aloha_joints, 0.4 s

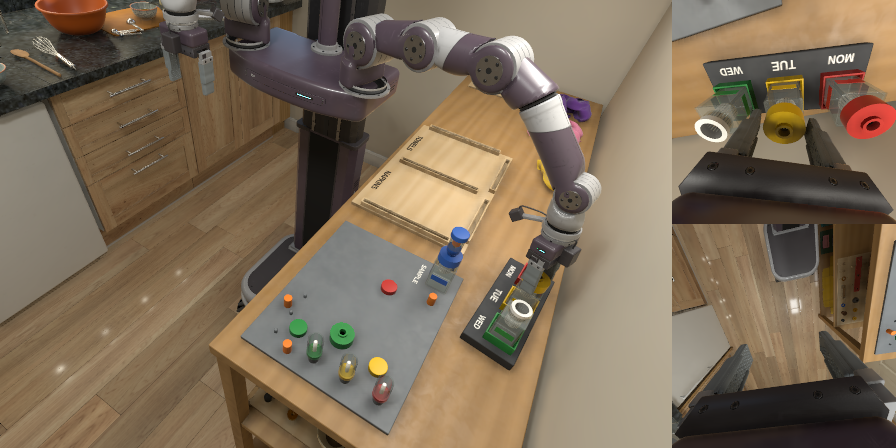R joints -13 0 15 126 0 39 13, 325 -127 1196, 0 0 -100, 0 100 0, 94. L joints 75 74 -3 60 2 40 -11, 216 743 994, 7 14 -99, -91 41 0, 62. Torso joints 884. Base. Camera 940 590 1641, -65 -31 -69, -52 85 10
[1.307, 1.292, -0.049, 1.049, 0.043, 0.699, -0.184, 0.66, -0.222, 0.004, 0.263, 2.201, 0.001, 0.673, 0.221, 1.00, 0.884, 0.000, 0.000, 0.000]

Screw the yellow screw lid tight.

[1.267, 1.306, -0.046, 1.008, -0.118, 0.748, 0.671, 0.66, -0.222, 0.004, 0.263, 2.201, 0.001, 0.674, 0.221, 1.00, 0.884, 0.000, 0.000, 0.000]
